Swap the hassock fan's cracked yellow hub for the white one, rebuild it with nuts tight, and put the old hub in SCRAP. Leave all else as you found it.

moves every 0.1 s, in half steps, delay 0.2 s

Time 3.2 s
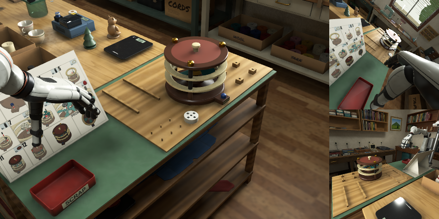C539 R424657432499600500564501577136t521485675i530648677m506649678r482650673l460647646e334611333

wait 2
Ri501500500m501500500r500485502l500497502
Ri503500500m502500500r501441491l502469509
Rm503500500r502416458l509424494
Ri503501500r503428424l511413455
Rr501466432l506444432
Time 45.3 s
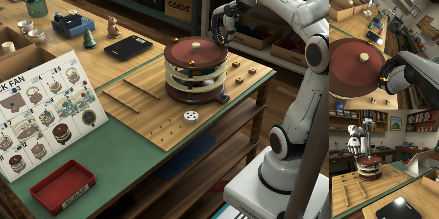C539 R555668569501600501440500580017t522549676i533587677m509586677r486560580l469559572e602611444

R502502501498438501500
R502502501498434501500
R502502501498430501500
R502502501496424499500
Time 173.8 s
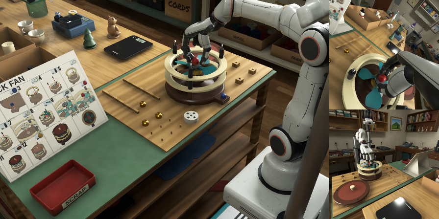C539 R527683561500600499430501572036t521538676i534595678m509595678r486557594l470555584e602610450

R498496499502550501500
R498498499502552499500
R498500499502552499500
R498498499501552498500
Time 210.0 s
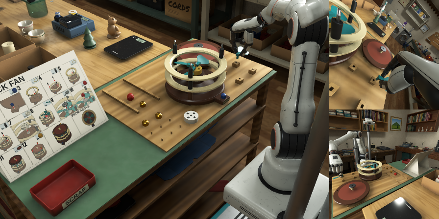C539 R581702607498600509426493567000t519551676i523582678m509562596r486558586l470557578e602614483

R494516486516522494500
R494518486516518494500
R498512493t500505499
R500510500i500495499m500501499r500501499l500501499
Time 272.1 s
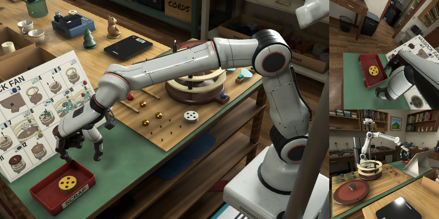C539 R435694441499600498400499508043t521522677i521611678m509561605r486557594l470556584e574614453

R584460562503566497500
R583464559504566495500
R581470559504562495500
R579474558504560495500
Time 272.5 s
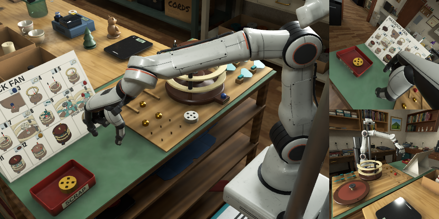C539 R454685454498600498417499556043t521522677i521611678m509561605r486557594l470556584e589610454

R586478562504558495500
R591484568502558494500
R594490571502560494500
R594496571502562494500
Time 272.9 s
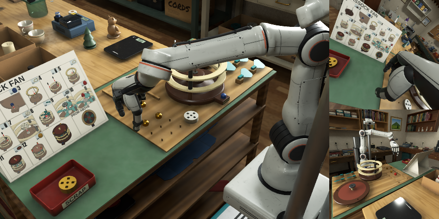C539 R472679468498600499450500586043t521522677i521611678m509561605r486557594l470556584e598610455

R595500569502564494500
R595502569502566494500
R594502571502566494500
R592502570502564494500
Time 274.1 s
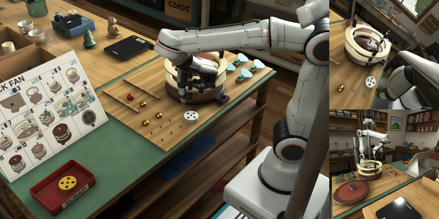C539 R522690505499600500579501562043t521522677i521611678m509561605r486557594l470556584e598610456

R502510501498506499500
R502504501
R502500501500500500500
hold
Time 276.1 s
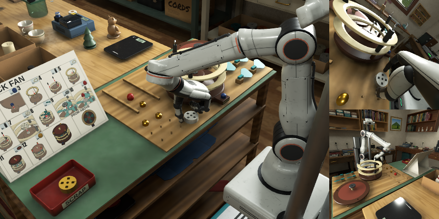C539 R520714508503600502585497553043t521522677i521611678m509561605r486557594l470556584e585611460

hold
Rt500504500i500497500
Rt500506500i500492500
Rt500506500i500490500
Rt500505500i500495500
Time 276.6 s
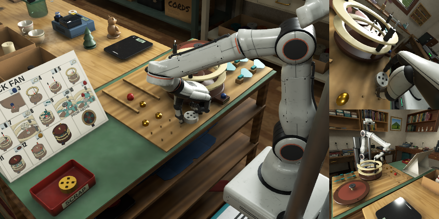C539 R520714508503600502585497553039t521525677i521608678m509561605r486557594l470556584e585611459

Rt500505500i500496500
Rt500501500i500499500
Rt500504499i500495499m500500499r500500498l500500499
Rt501507499i501491499m500500495r500500496l500500496
Rt501509498i501490498r500500496l501500496
Rt501509499i501490499m500500495r500500496l501501496
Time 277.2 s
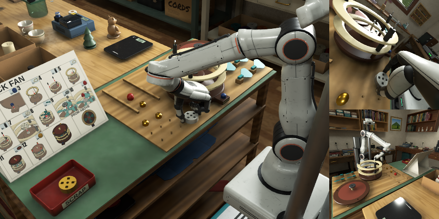C539 R520714508503600502585497553032t521529677i521602678m509561605r486557593l470556584e585611459

Rt501510499m500500495r500500496l501501496
Rr500500496
Rm500500496r500501496l500501497
R502498501m500500496r499501496l500501497
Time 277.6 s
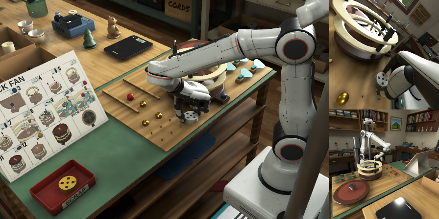C539 R520714508503600502585497553031t522529677i521601678m509562598r486557588l470557578e585611460

R502486501
R502470501t500510498m500500496r499501496l500501497
R502448501
R502430501m500501497r500501497l500501498
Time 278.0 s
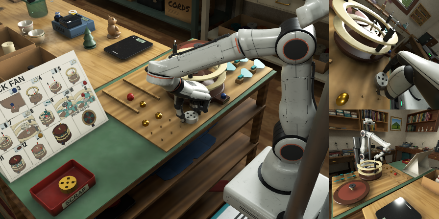C539 R520712508503600502585497553031t522529677i521601678m509562593r486558584l470558575e586611459

R502412499i501490498m500502498r500502498
R502400499
R502394501
R501394502r500502499
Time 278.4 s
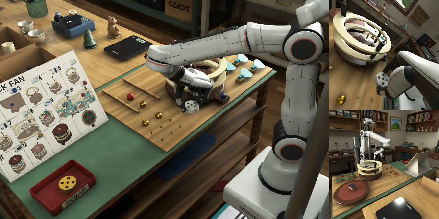C539 R520695508502600502585497553031t521530677i521601678m509563590r486559580l469559573e592610458

R502396507
R502398515501498498500
R504408528501486498500
R508422544501472498500
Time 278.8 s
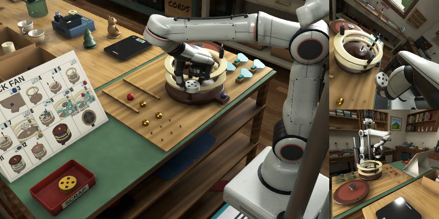C539 R521672509502600502585498553032t521529677i521601678m509564589r486561579l469559573e593610457

R511446564501456498500
R513470577501444498500
R513496583502442501500
R514512587503444503500
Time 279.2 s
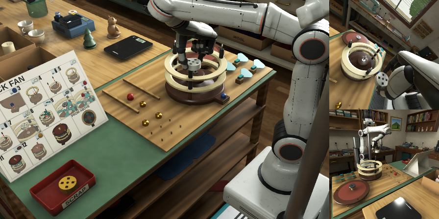C539 R522657520503600501568497573032t521529677i521601678m509564589r486561579l469559573e598610456

R513524585503444503500
R511532582505444504500
R512542581505444504500
R513550579505444504500
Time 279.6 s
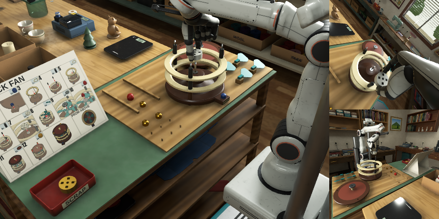C539 R524661539503600500530499595032t521529677i521601678m509564589r486561579l469559573e606610451

R510550572505448504500
R510540559507460504500
R509530542507472504500
R505518524505484504500
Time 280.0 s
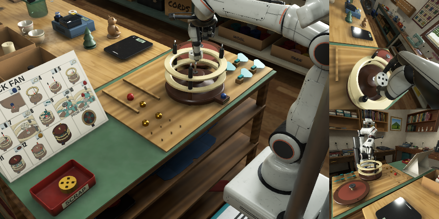C539 R526672555502600500490500600032t521529677i521601678m509564589r486561579l469559573e606610448

R503508511503494503500
R503504505503498503500
hold
hold
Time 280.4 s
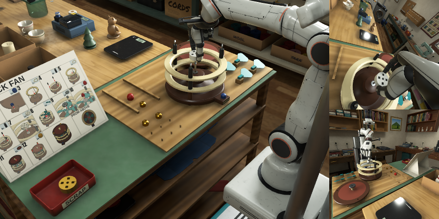C539 R527676560500600502479498598032t521529677i521601678m509564589r486561579l469559573e605611448

hold
hold
hold
hold
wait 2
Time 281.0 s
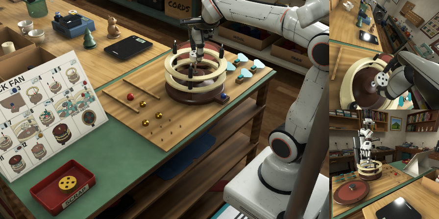C539 R527676560499600503479497598032t521529677i521601678m509564589r486561579l469559573e606611447

hold
R501500498
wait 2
R500500500
R500502500
R498506499
R498508499
R500510500
R501510498
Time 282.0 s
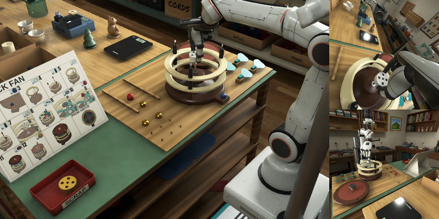C539 R527677560499600503479497598032t521529677i521601678m509564589r486561579l469559573e606611448

R501510498
R498508499
R499506502
R501506502
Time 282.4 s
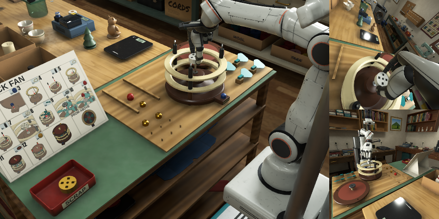C539 R527679560499600503479497598032t521529677i521601678m509564589r486561579l469559573e606611448

R501506502
R501506502t502510498
R504504501
R504504501
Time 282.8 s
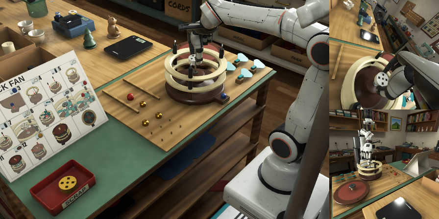C539 R526681561499600503479497598032t521529677i521601678m509564589r486561579l469559573e605610448

R502508501
R500512500
R500494500
hold
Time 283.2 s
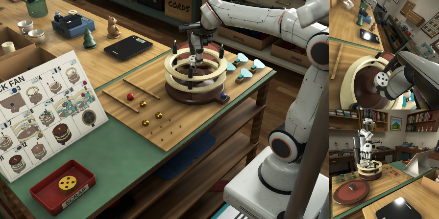C539 R527682561499600503479497598032t522529676i521601678m509564589r486561579l469559573e605610448

hold
Rt500510499
hold
hold
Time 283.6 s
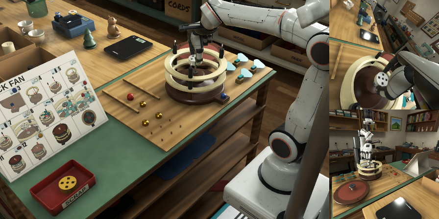C539 R527681561499600503479496598032t522529676i521601678m509564589r486561579l469559573e605610448

R501486498
R502476499
R502474499
R502480499
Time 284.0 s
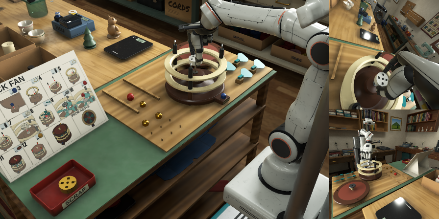C539 R527680561499600503479496598032t522529677i521601678m509564589r486561579l469559573e605610448

R503488497
R502494499
hold
R500498500
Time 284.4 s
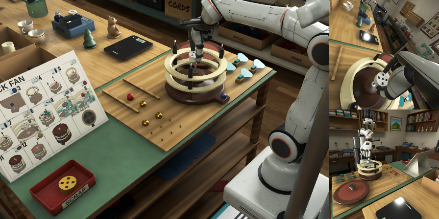C539 R527676561499600503479496598032t522529677i521601678m509564589r486561579l469559573e606611447

hold
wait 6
R502500501
R502506501
R500510500
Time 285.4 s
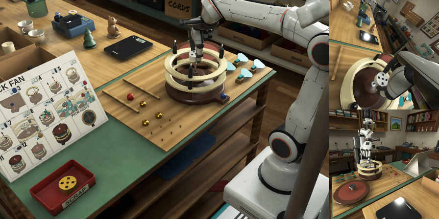C539 R527676561499600503479497598032t522529677i521601678m509564589r486561579l469559573e606611448

R501510498
R501508498
R500508500
R500508500
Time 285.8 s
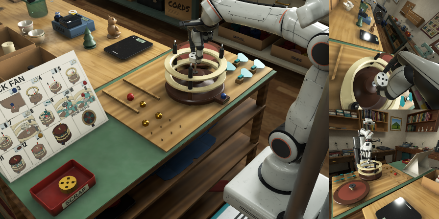C539 R527678561499600503479497598032t522529677i521601678m509564589r486561579l469559573e606611448

R500508500
R501506502
R503506503
R503504503
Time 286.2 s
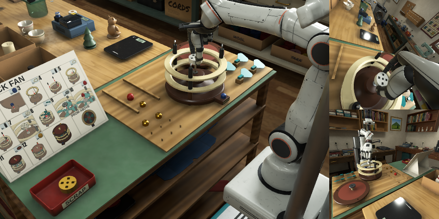C539 R527680561499600503479497598032t522529677i521601678m509564589r486561579l469559573e605610448

R502504501
R502506501
R502506501
R500506500
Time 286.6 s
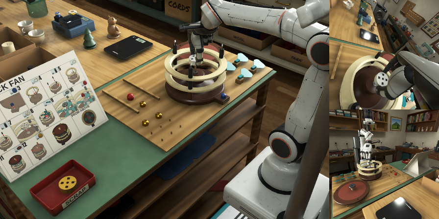C539 R527682561499600503479497598032t522529677i521601678m509564589r486561579l469559573e605610448

R500508500
R500510500
R502510499
R502510499
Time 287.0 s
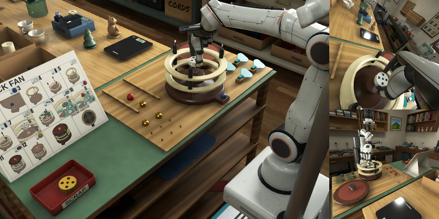C539 R527684561499600503479497598032t522529677i521601678m509564589r486561579l469559573e605610448

R500508500
R500508500
R502510499
R502510499
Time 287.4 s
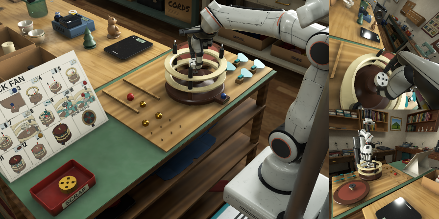C539 R527686561499600503479497598032t522529677i521601678m509564589r486561579l469559573e605610449

R500508500
R500510500
R500510500
R502510499
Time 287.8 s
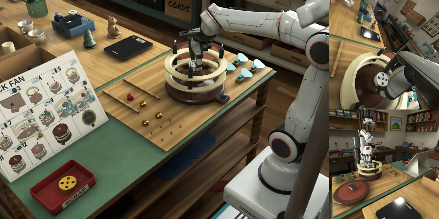C539 R527688561499600503479497598032t522529677i521601678m509564589r486561579l469559573e605610449

R502508499t499510498
R502508501
R500510500
R500510500
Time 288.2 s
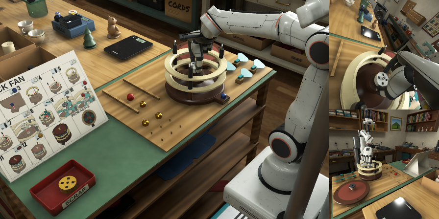C539 R527690561499600503479497598032t521529676i521601678m509564589r486561579l469559573e604610449

R502508499
R502510499
R502510501
R500508500
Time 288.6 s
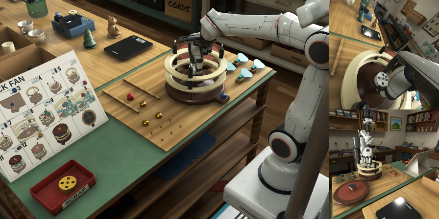C539 R527693561499600503479496598032t520529676i521601678m509564589r486561579l469559573e604610449

R502498501t501509499
hold
hold
hold
hold
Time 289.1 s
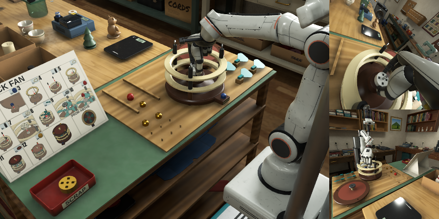C539 R527693561499600503479497598032t521529676i521601678m509564589r486561579l469559573e604610449

R501500498
hold
Rt500504499i500496499
Rt500499500i500499500
Ri500501500
Rt500498500i500501500
Rt500497500i500502500
R502498501t500496500i500503500
Rt500495500i500507500m500499506r500500504l501498505
Rt500497500m500499508r500499506l500498504
Rm500499508r500495507l501496505
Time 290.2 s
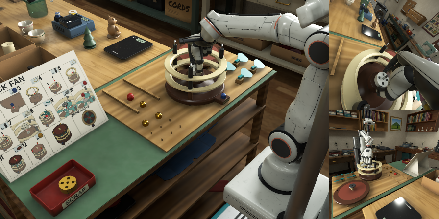C539 R527693561499600503479497598038t521525676i521605678m509564589r486561580l469559573e604610449

Rm500500509r500497508l501499506
Rm500500508r499500505l501499505
Rr500501505l501500505
R500482500r500500503
